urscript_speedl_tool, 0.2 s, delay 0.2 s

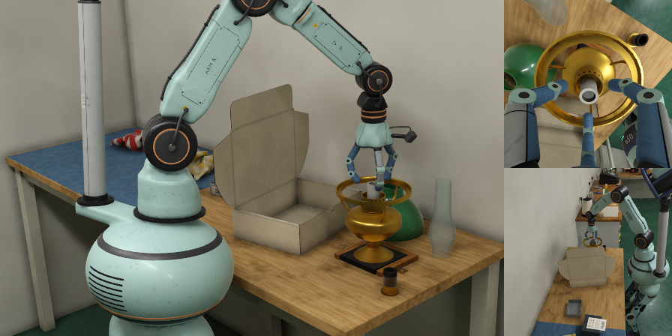R 267 596 1685, 1 100 0, -83 0 -56, 69, tips 0 -42 146, 37 21 146, -37 21 146. Base. Camera 1592, -2 31 95, 100 5 0

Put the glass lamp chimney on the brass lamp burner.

speedl(in_tool([0.094, -0.169, -0.057, 0.00, 0.00, 0.00]), a=5)
rq_move(148)
set_thumb([0.000, 0.016, 0.000])
set_index([-0.017, -0.007, -0.002])
set_middle([0.015, -0.006, -0.002])
set_base([0.000, 0.000, 0.00])
